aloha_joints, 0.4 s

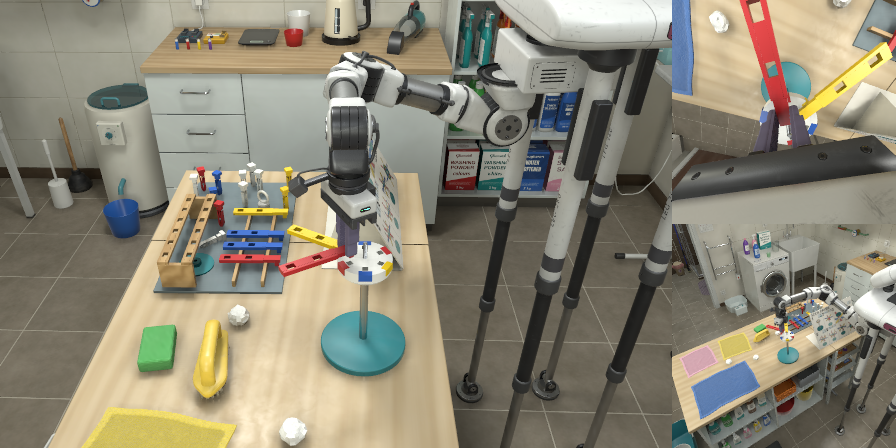R joints -1 110 -85 83 -71 97 63, 633 394 1124, 1 -1 -100, 40 -92 1, 17. Torso joints 688. Base. Camera 720 1222 1741, -7 -82 -57, -100 9 -1
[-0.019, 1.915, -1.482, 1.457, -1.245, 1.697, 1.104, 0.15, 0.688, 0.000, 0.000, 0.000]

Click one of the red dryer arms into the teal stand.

[-0.013, 1.909, -1.483, 1.466, -1.249, 1.686, 1.106, 0.00, 0.688, 0.000, 0.000, 0.000]
